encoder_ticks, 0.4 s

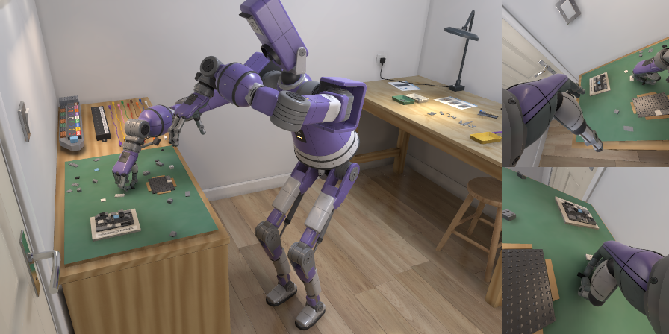R joints 88 45 -54 75 68 -57 -4, 653 -259 8, 0 0 -100, 91 41 0, 0, tips 18 35 106, 19 54 108, 7 44 69, -10 41 62. L joints 132 16 -78 99 66 -98 78, 532 -39 250, 0 0 -100, -100 0 0, 96, tips 15 12 123, 21 -106 124, 4 -106 125, -13 -107 122. Torso joints 364. Base. Camera 1205 1005 766, -60 -66 -46, -74 67 0
3053,2561,1434,2897,2817,1395,2006,0,18,35,106,19,54,108,7,44,69,-10,41,62,3554,2232,1165,3175,2801,933,2941,96,15,12,123,21,-106,124,4,-106,125,-13,-107,122,364,0,0,2048

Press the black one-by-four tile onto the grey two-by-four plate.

3071,2567,1441,2912,2821,1367,2015,0,19,40,104,20,49,105,7,44,65,-10,41,58,3554,2232,1165,3175,2801,933,2941,96,15,12,123,21,-106,124,4,-106,125,-13,-107,122,364,0,0,2048
